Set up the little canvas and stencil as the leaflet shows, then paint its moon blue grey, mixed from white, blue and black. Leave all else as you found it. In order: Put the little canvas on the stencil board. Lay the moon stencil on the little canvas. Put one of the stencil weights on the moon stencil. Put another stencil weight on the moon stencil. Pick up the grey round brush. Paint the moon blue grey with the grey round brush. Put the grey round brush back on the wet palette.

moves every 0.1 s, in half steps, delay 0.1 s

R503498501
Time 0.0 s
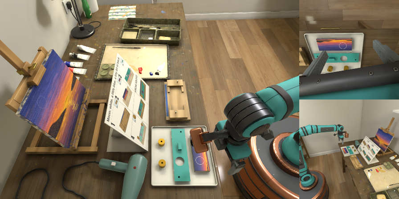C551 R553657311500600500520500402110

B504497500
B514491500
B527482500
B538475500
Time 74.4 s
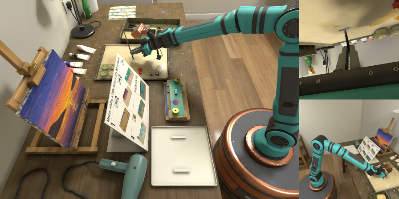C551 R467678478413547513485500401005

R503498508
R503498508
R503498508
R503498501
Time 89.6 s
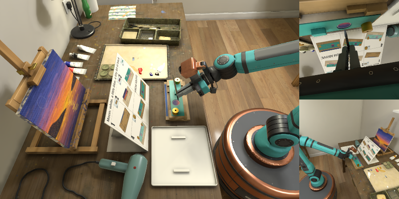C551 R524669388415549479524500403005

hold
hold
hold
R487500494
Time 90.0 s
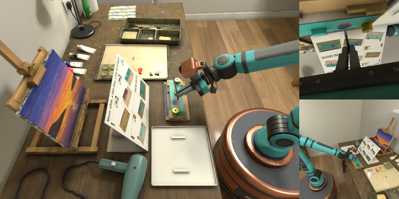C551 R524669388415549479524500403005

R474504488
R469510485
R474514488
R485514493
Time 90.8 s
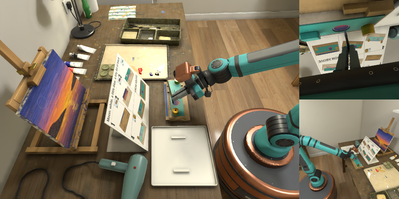C551 R518673385415549479524500403005

hold
R501500504
R500500506
R499500509
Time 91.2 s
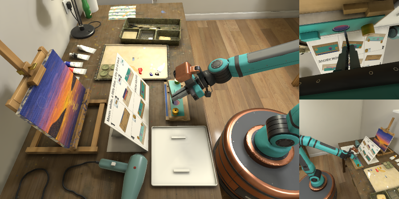C551 R519673385415549479524500403005

R500500511
R500500511
R500500511
R500500511
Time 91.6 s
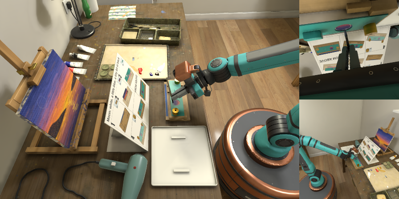C551 R518673387415549479524500403005

R501500510
R503500509
R503500509
R503500503
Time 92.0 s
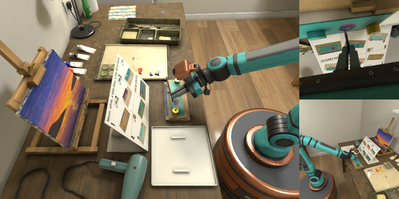C551 R518673388415549479524500403005

R503500497
R504500492
R505500490
R504500488
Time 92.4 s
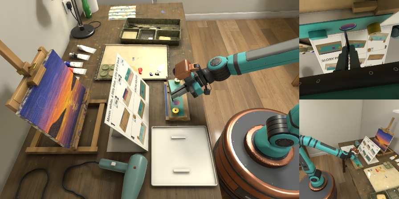C551 R518673389415549479524500403005

R504500488
R504500488
R504500488
R504500488
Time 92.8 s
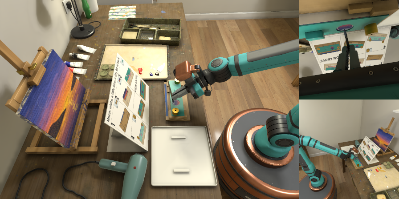C551 R519673387415549479524501403005

R504500488
R504500488
R506500487
R509500488
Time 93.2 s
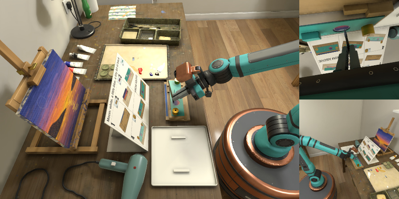C551 R519673385415549479524500403005

R509500490
R507500495
R503500503
R501500508
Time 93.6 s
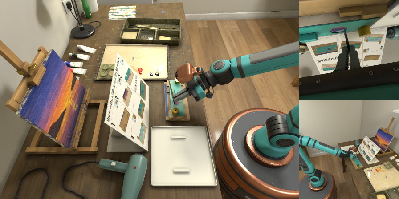C551 R520673384415549479524500403005

R500500513
R500500513
R500500513
R498500513
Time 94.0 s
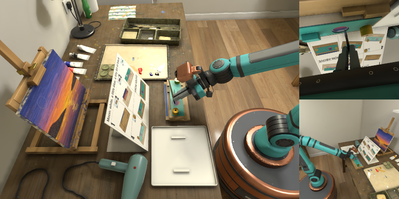C551 R520673385415549479524500403005

R498500513
R498500513
R498500513
R498500513
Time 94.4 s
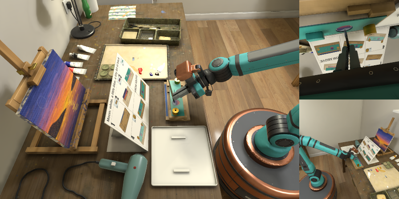C551 R520673387415549478524499403005

R498500513
R498500513
R500500513
R501500510
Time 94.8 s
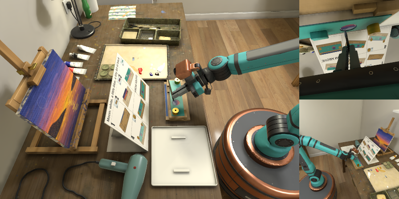C551 R519673389415549479524500403005

R505500509
R507500502
R507500495
R505500490
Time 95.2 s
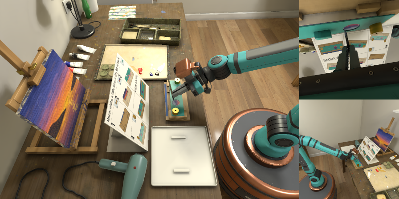C551 R519673391415549479524500403005

R504500488
R504500488
R504500488
R505500485
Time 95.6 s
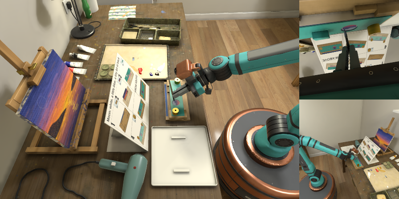C551 R520673389415549479524501403005

R505500485
R505500485
R504500486
R504500486
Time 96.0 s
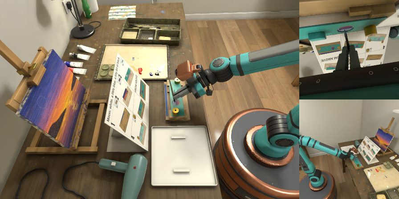C551 R520673388415549479524501403005

R504500486
R505500485
R506500487
hold
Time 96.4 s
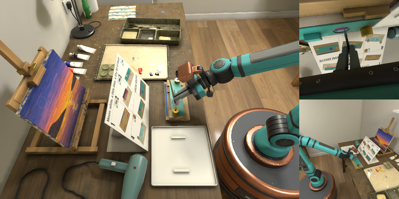C551 R521673385415549479524500403005

R502500495
hold
hold
R502500495
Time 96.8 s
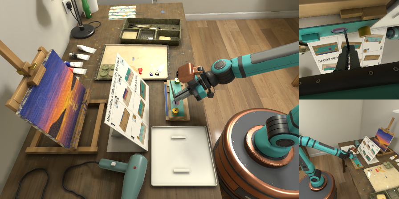C551 R521673384415549479524500403005

R503500490
R507500491
R509500495
R507500502
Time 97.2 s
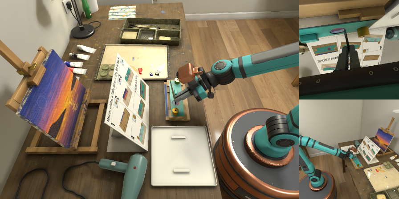C551 R522673383415549479524500403005

R505500507
R501500510
R500500511
R500500511
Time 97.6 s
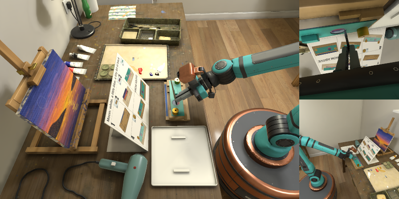C551 R522673384415549479524500403005

R500500511
R500500513
R498500513
R498500513
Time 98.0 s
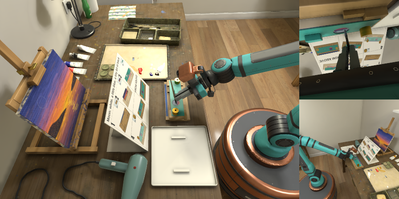C551 R522673386415549479524500403005

R498500511
R498500511
R498500511
R498500513
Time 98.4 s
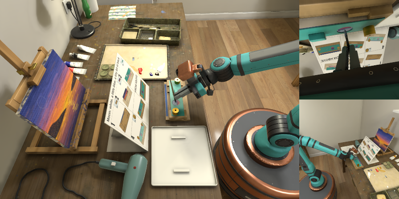C551 R521673388415549479524500403005

R500500513
R500500513
R500500511
R498500511
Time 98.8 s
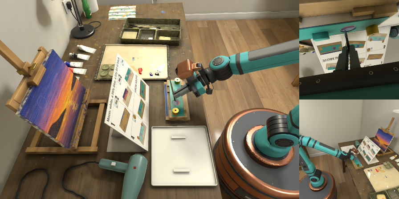C551 R521673389415549478524499403005

R498500511
R501500510
R506500506
R509500501
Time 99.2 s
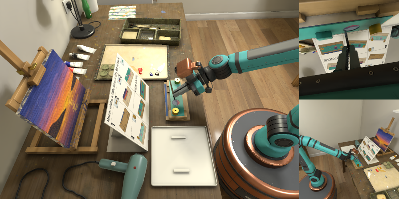C551 R520673391415549478524499403005

R507500495
R506500492
R505500490
R506500487
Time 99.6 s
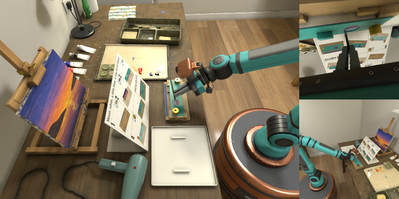C551 R521673391415549479524500403005

R505500485
R505500485
R504500486
R504500488
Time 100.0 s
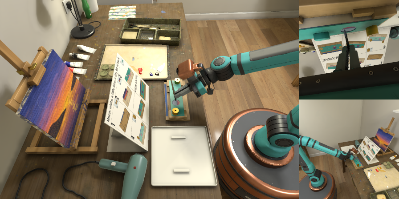C551 R522673389415549479524501403005

R504500488
R504500488
R504500488
R504500488
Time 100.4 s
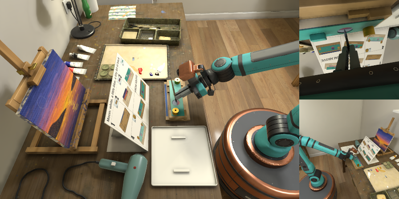C551 R522673387415549479524500403005

R504500486
R504500486
R504500486
R506500487
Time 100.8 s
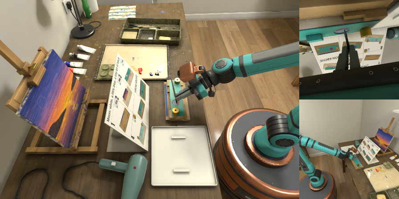C551 R523673385415549479524501403005

R506500487
R508500493
R508500497
R506500504
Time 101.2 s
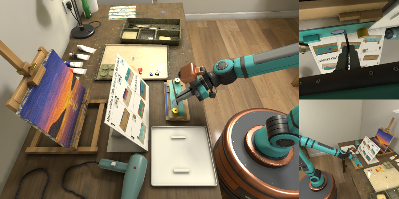C551 R523673384415549479524501403005

R503500509
R502500512
R500500513
R500500513
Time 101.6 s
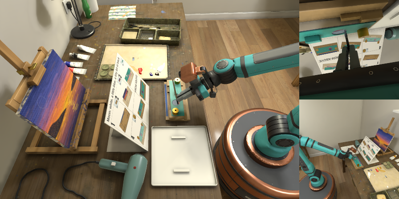C551 R524673385415549479524500403005

R498500513
R498500513
R498500513
R498500513
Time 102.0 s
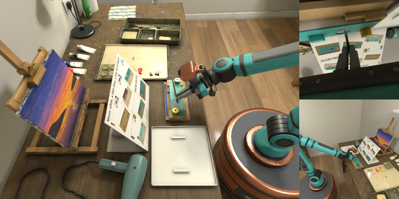C551 R524673386415549478524499403005

R498500511
R499500509
hold
hold
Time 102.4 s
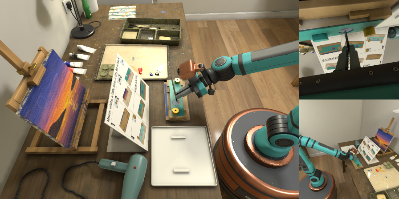C551 R523673388415549479524500403005

hold
R499500504
R499500509
R500500511
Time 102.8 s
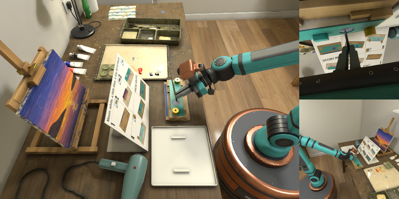C551 R523673389415549479524500403005

R500500513
R500500513
R500500513
R503500508
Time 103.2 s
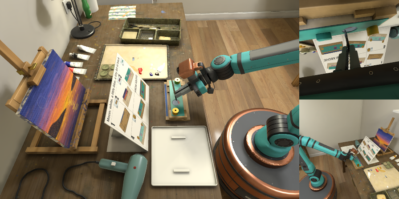C551 R522673391415549479524500403005

R505500502
R507500495
R508500493
R507500489
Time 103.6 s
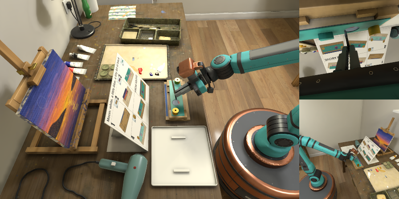C551 R523673391415548479524500403005

R506500487
R506500487
R505500485
R504500486
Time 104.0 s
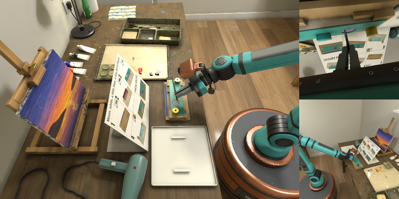C551 R523673390415549479524500403005

R504500486
R504500488
R504500488
R505500485
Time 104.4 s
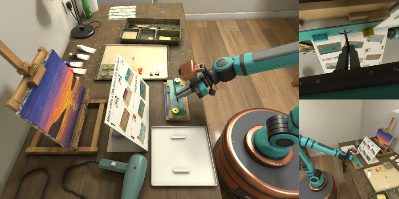C551 R524673388415549479524501403005

R505500485
R505500485
R504500488
R504500494
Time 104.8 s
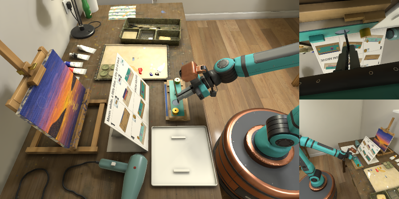C551 R525673386415549479524501403005

R506500500
R505500507
R503500509
R502500512
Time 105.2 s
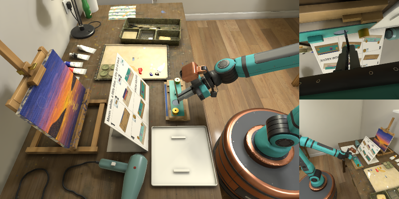C551 R525673385415548479524500403005

R500500511
R500500511
R498500511
R498500513
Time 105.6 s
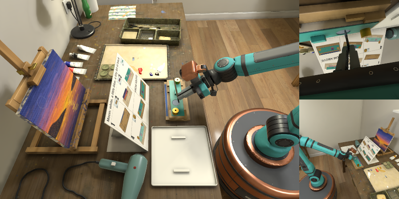C551 R525673387415549478524499403005

R498500513
R498500513
R500500511
R500500511
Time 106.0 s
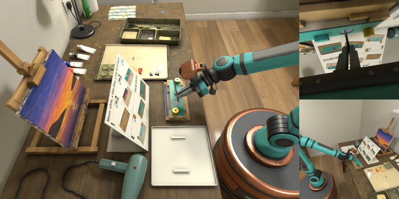C551 R525673389415549478524499403005

R500500511
R500500506
R503500501
R505500496
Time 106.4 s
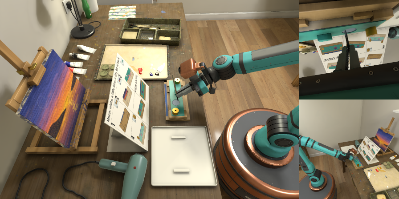C551 R524673390415549478524499403005

R506500494
R507500491
R507500489
R506500487
